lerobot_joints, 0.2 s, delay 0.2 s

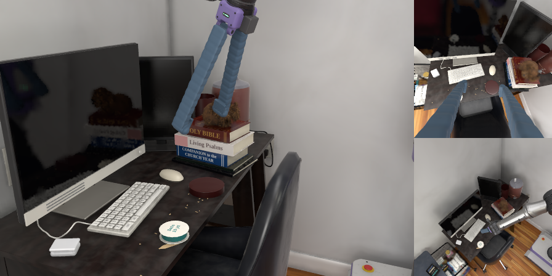R joints -48 47 87 -36 44 91, 712 512 1005, 38 -18 -91, -30 -95 7, 135. Torso joints 275. Camera 322 1404 1270, 37 -87 -32, -92 -39 -1
{"j1.pos": -48.2, "j2.pos": 47.1, "j3.pos": 87.4, "j4.pos": -36.0, "j5.pos": 43.9, "j6.pos": 90.6, "grip.pos": 71, "t1.pos": 274.7}

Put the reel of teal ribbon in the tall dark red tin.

{"j1.pos": -56.2, "j2.pos": 58.3, "j3.pos": 77.9, "j4.pos": -47.6, "j5.pos": 49.7, "j6.pos": 112.6, "grip.pos": 61, "t1.pos": 274.6}
